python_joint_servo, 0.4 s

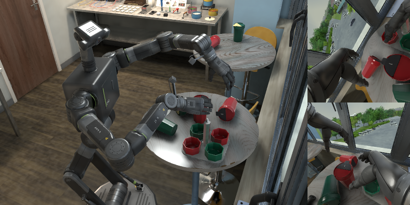R joints 84 42 -75 111 54 -49 95, 519 -12 1200, 12 72 -68, 99 -4 13, 93, tips 15 -7 124, 21 101 125, 4 100 125, -13 101 122, -27 97 106. L joints 105 25 -83 72 79 -75 11, 611 116 1245, 9 21 -97, -85 53 4, 92, tips 15 7 124, 21 -101 125, 4 -100 125, -13 -100 122, -28 -100 105. Torso joints 391. Base. Camera 591 -1115 2014, -21 78 -59, 98 21 -6
right.servo_j([1.458, 0.733, -1.308, 1.943, 0.935, -0.856, 1.654])
right.gripper.move(0.093)
right.move_thumb(0.015, -0.007, 0.124)
right.move_index(0.021, 0.101, 0.125)
right.move_middle(0.004, 0.100, 0.125)
right.move_ring(-0.013, 0.101, 0.122)
right.move_little(-0.027, 0.097, 0.106)
left.servo_j([1.832, 0.442, -1.452, 1.250, 1.375, -1.317, 0.197])
left.gripper.move(0.092)
left.move_thumb(0.015, 0.007, 0.124)
left.move_index(0.021, -0.101, 0.125)
left.move_middle(0.004, -0.100, 0.125)
left.move_ring(-0.013, -0.100, 0.122)
left.move_little(-0.028, -0.100, 0.105)
torso.move(0.391)
base.move(0.000, 0.000, 0.000)

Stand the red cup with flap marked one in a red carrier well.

right.servo_j([1.270, 0.679, -1.271, 1.908, 0.793, -0.740, 1.855])
right.move_thumb(0.015, -0.008, 0.124)
right.move_little(-0.028, 0.100, 0.104)
left.servo_j([1.848, 0.454, -1.480, 1.250, 1.397, -1.303, 0.195])
left.move_index(0.021, -0.100, 0.125)
left.move_middle(0.004, -0.101, 0.125)
